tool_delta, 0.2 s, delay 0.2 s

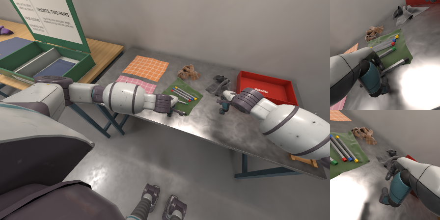R 346 602 405, 0 100 0, 29 0 96, 15, tips 24 33 134, 26 83 135, 9 54 93. L 46 671 423, 0 100 0, -34 0 -94, 13, tips 24 -34 134, 26 -81 135, 9 -54 93. Base. Head 24 57. Camera 671, 0 84 54, 100 0 0

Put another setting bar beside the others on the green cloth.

R500500500500500500501t500500500m500500500 L499500501500500500494t500495500i500501500m500500500 E500500
